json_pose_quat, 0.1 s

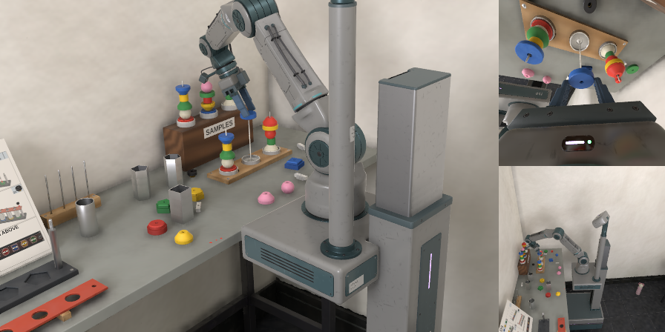R 532 -170 182, -38 -21 -90, 46 -89 1, 48. Base. Camera -843 1127 789, 67 -63 -39, -70 -71 -5
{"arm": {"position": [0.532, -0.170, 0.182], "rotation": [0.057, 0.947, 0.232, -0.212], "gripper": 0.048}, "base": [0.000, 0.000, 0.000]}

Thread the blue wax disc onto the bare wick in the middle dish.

{"arm": {"position": [0.532, -0.170, 0.171], "gripper": 0.038}}
